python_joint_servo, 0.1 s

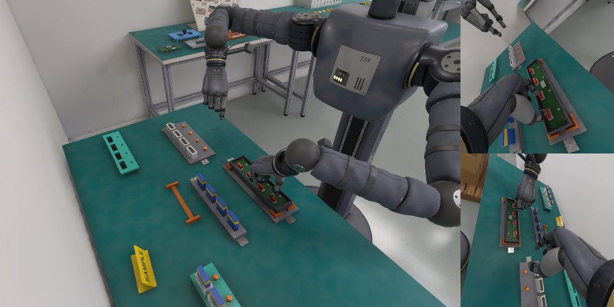R joints 83 79 -78 128 93 -57 -2, 428 -236 171, 0 0 -100, 64 77 0, 16, tips 15 25 124, 15 69 126, 6 43 74, -10 40 66, -22 40 59. L joints 57 29 -62 98 85 -74 -39, 467 13 60, 0 0 -100, 13 99 0, 22, tips 15 -21 124, 15 -73 125, 7 -44 73, -10 -41 63, -22 -41 57. Torso joints 648. Base. Camera 919 356 646, -51 -57 -64, -75 66 1
right.servo_j([1.441, 1.376, -1.363, 2.226, 1.620, -1.003, -0.032])
right.gripper.move(0.016)
right.move_thumb(0.015, 0.025, 0.124)
right.move_index(0.015, 0.069, 0.126)
right.move_middle(0.006, 0.043, 0.074)
right.move_ring(-0.010, 0.040, 0.066)
right.move_little(-0.022, 0.040, 0.059)
left.servo_j([0.996, 0.498, -1.088, 1.719, 1.482, -1.287, -0.672])
left.gripper.move(0.022)
left.move_thumb(0.015, -0.021, 0.124)
left.move_index(0.015, -0.073, 0.125)
left.move_middle(0.007, -0.044, 0.073)
left.move_ring(-0.010, -0.041, 0.063)
left.move_little(-0.022, -0.041, 0.057)
torso.move(0.648)
base.move(0.000, 0.000, 0.000)

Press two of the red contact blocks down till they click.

right.gripper.move(0.017)
right.move_index(0.014, 0.069, 0.126)
right.move_middle(0.006, 0.043, 0.073)
left.servo_j([0.984, 0.498, -1.093, 1.708, 1.476, -1.277, -0.686])
left.gripper.move(0.023)
left.move_middle(0.007, -0.043, 0.074)
left.move_ring(-0.010, -0.041, 0.065)
left.move_little(-0.022, -0.041, 0.058)
